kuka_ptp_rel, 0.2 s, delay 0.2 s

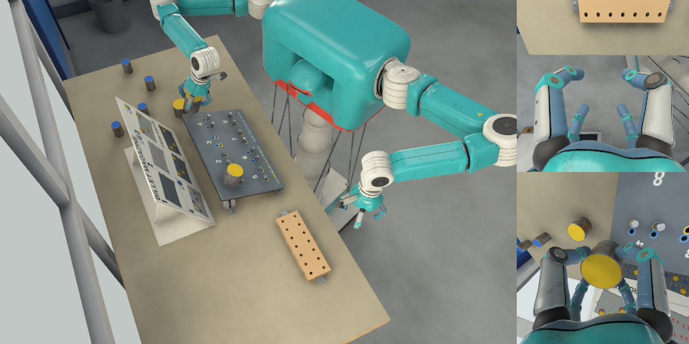R joints 72 62 -69 129 78 -103 53, 370 -275 179, 12 -30 -95, 89 46 -4, 50, tips 0 -31 122, 31 0 122, 0 32 122, -31 0 122. L joints 95 102 -99 130 -80 75 -21, 324 401 215, 0 1 -100, 43 -90 -1, 70, tips 0 42 123, 42 0 123, 0 -42 123, -42 0 123. Torso joints 510. Base. Camera 927 605 1303, -38 -38 -84, -71 70 0

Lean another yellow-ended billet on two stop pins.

R: PTP_REL {A1 2.41, A2 -2.23, A3 -2.51, A4 -0.98, A5 0.83, A6 1.66, A7 2.98}
R: GRIP(35.5)
L: PTP_REL {A1 0.11, A2 0.14, A3 0.08, A4 0.01, A5 0.14, A6 0.15, A7 -0.11}
L: GRIP(69.8)
SET_torso({t1 -1.1})
